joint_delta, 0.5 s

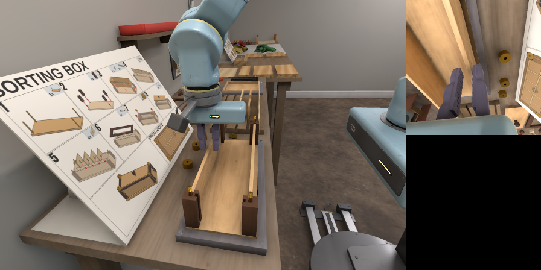R joints -34 42 -18 103 9 44 83, 541 189 73, 0 0 -100, 100 0 0, 15. Torso joints 528. Base. Camera 443 574 297, 23 -86 -46, -97 -22 -7

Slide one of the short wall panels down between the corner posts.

R589425505584474482429500
